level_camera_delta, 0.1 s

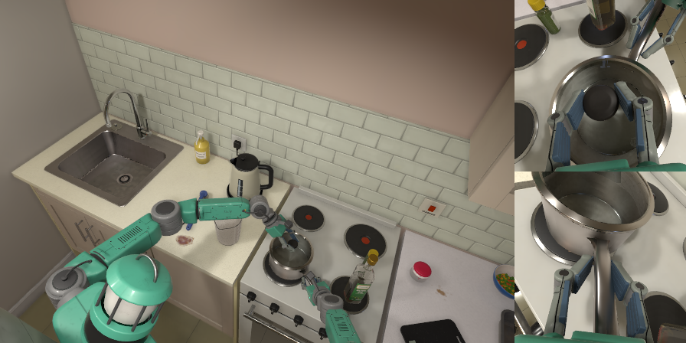R 254 1181 604, -16 60 78, 95 -13 30, 21. L 199 1120 719, 67 68 -31, -42 0 -91, 37. Base. Camera 1265, 3 71 71, 100 -5 0

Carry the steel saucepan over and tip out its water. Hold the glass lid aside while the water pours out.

R500500500501500501534 L500500500500500500528 B500500500
